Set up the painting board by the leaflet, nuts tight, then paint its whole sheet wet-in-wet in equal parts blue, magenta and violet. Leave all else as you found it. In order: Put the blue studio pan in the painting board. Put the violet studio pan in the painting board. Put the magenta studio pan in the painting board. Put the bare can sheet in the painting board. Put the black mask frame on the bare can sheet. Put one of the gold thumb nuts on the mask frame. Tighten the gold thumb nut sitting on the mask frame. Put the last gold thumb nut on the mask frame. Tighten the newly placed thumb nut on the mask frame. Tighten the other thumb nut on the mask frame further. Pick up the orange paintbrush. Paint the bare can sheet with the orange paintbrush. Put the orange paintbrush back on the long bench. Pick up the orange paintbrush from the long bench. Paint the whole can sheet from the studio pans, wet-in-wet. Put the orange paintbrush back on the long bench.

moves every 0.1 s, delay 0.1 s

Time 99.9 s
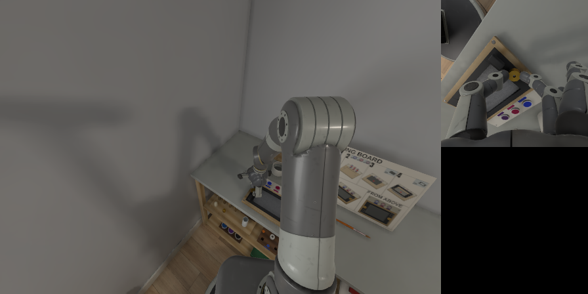C543 R545690368500600502491498600020t500477676i530607671m500520678r470607671e540542307

Rt500505498i500498501m500492497r500499501
Rt500499500i500504498m500499500r500503498
R501500500500499500500t500498500i500505497m500502500
R501500500500498501500t500497500m500503500
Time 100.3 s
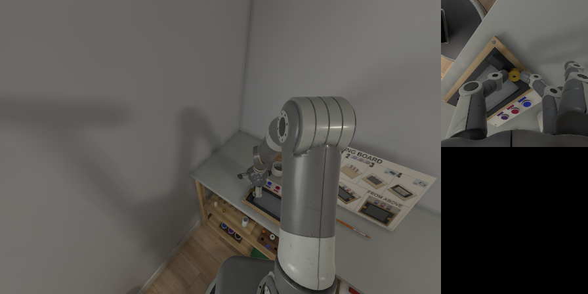C543 R545690368500600502490498600022t500476676i530607671m500521679r470607671e540542307

R500500500500485501500r500505497
R500500500500463500500r500505497
R500500500500448500500i500506496m500501500r500505496
R500500500500443500500i500511492r500509494
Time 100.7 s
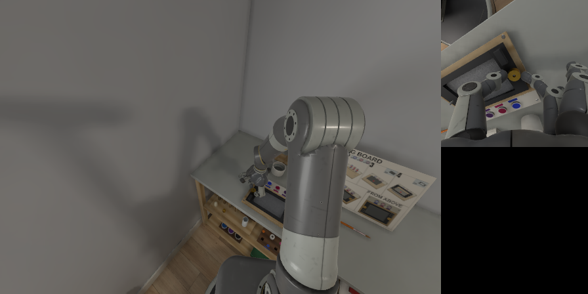C543 R545690368499600501444498583027t500473676i530609669m500524678r470608671e545542307

R500500500500443500500i500513490
R500500500500443500500i500510492r500517487
R500500500500443500500i500507494r500513490
R500500499500444500500
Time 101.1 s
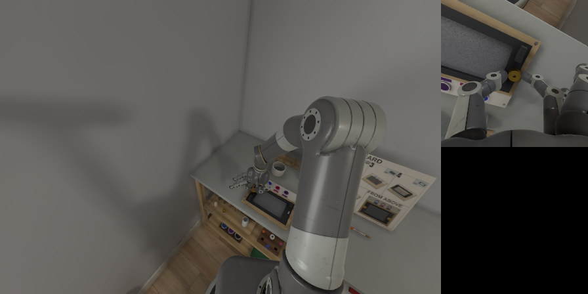C543 R545690368498600500400498509028t500473676i530622659m500524678r470620661e554543307

R500500499500457500500r500505496e511502500
R500500500500480501500i500501499
Ri500501499
hold
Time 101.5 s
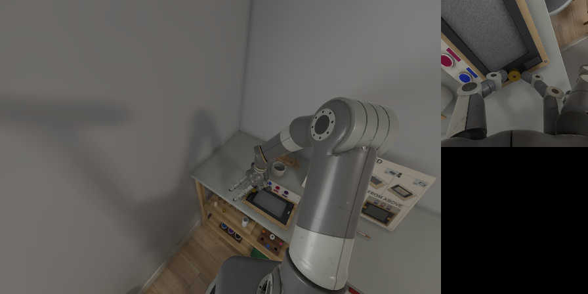C543 R545690368498600499405498470028t500473676i530624658m500524678r470624658e557543307

hold
R500500500500525499500t500505500m500494500
R500500500500549499500
R499499500500557500500t500505500m500494500
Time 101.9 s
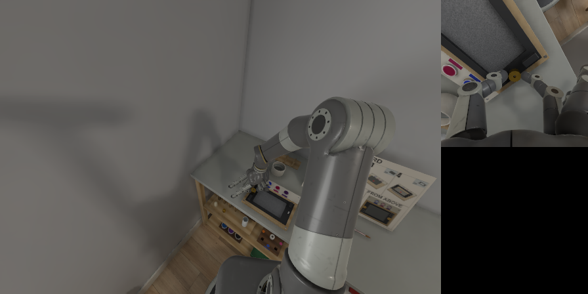C543 R545690368498600499400498496024t500475676i530624657m500522679r470624657e556543307

R500499500500558500500t500502499m500496498
R501500500500558500500t500505498i500496503m500491496r500497503
R501500501500557500500t500509497i500493506m500485494r500493506
R501499500500557500500t500509497i500492506m500484494r500493506
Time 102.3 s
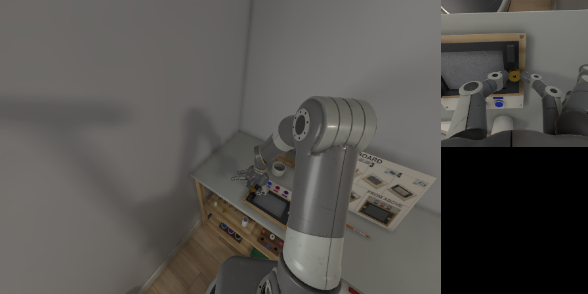C543 R546690368498600501434498575022t500476676i530622659m500521678r470623658e548542307

R501499500500554500500t500510496i500492506m500484494r500492506
R501499500500533500500i500492506r500492506
R501499500500510500500i500492505r500492506
R501499500500501500500i500492505r500492505
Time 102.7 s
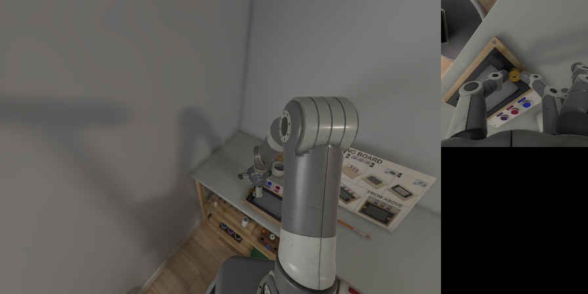C543 R546690368499600502491498600021t500477676i530613666m500520678r470614666e541542307

Ri500492505r500492505
Rt500507498i500495503m500488496r500496503
Rt500502499i500501499m500496499r500502499
R501499500500499499500t500499500i500505497m500501500r500505497
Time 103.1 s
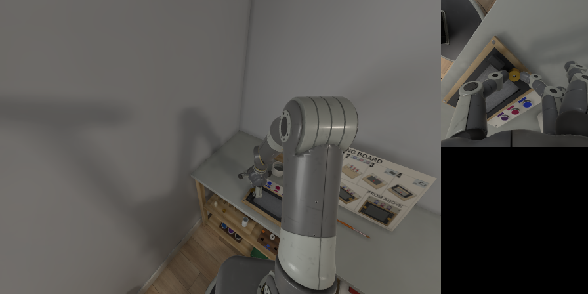C543 R545690368499600502491498600021t500476676i530605671m500521678r470607671e541542307

R501499500500498499500t500498500m500502500
R500499500500494500500t500498500m500502500
R500500500500474501500
R500501500500453500500
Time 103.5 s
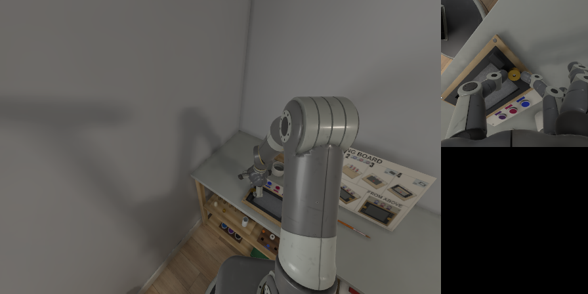C543 R546689368499600502481498598025t500474676i530610668m500523679r470611668e541542307

R500500499500445500500i500506496m500502500r500506496
R499500499500443500500i500510493r500508493e516501500
R500500500500443500500
R500500500500444500500i500507495r500508493
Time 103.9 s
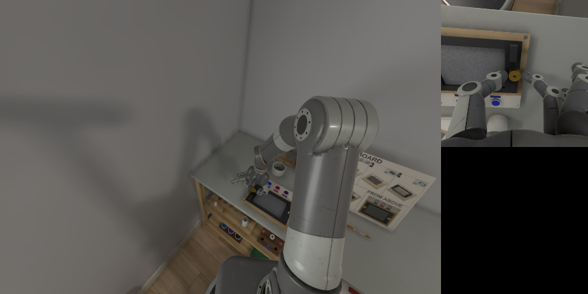C543 R545690368498600501414498551028t500474676i530617663m500525679r470615665e548542307

R500500500500443500500i500505496
R500500500500447501500i500504497
R500500500500468501500i500503497r500507494
R500500500500490500500r500506494
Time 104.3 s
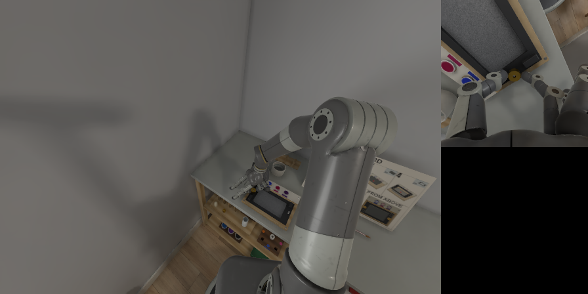C543 R546690368498600499404498473028t500474676i530623658m500525679r470618662e557543307

Rr500504497
Rr500505496
R500500500500505500500t500504500m500494499
R500500500500525500500t500505500
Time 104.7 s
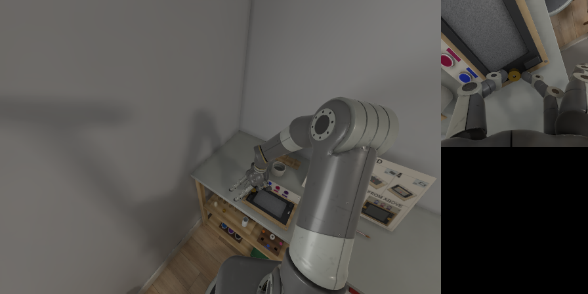C543 R545690368498600499404498473027t500474676i530620661m500524679r470623659e557543307

R500500500500547500500m500494500
R500500500500556500500t500501500m500498500
R500500500500557500500t500504498i500504497m500493497r500500499
R500500500500558500500t500507497i500499500m500487495r500496503
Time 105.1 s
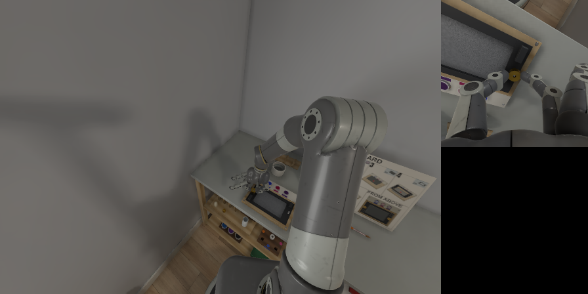C543 R545690368498600501413498549022t500476676i530620661m500522679r470622659e550542307

R500500501499558500500t500509497i500495504m500485494r500493506
R501499500499557500500t500509497i500492506r500493506
R501499500500553499500t500510497i500492506m500485495r500494504
R501499500500533499500i500492506r500495504
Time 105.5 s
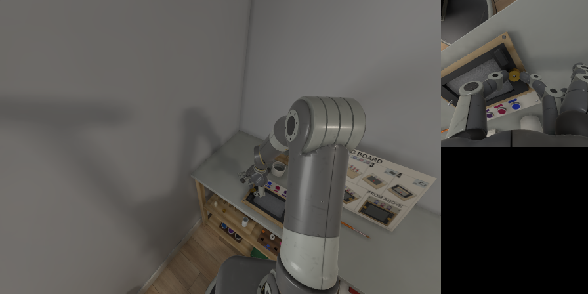C543 R545690368499600501472499596020t500477676i530615665m500520678r470613666e544542307

R501499500500511500500i500492505r500495503
Ri500492505r500494504
hold
Rt500507498i500497502m500489496
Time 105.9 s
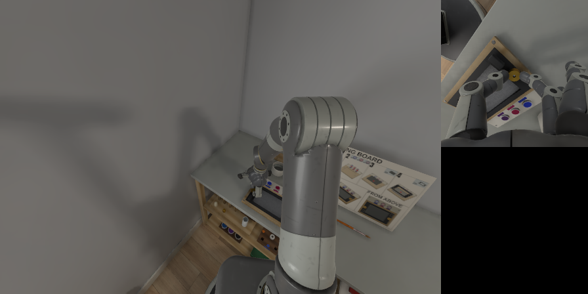C543 R545690368499600501491499600020t500477676i530606671m500520678r470607671e541542308

Rt500502499i500501499m500496499r500501499
R501499500500499500500t500499500i500503498m500501500r500503498
R501499500500498500500t500498500m500502500
R501500500500494500500t500497500m500503500
R500500500500474500500t500498500
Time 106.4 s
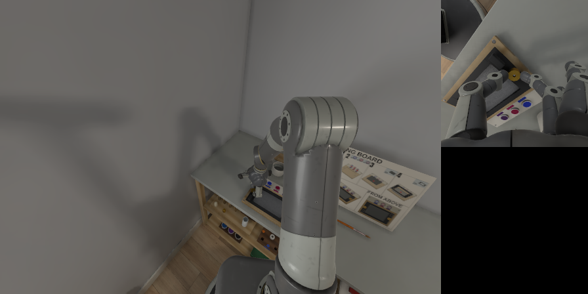C543 R546689368499600501489499599024t500475676i530607670m500522678r470607670e541542307

R499500500500453500500
R500500500500445500500i500509494r500508494
R500500499500443500500i500513491r500511492e516501500
R499500500500443501500i500513491r500512491
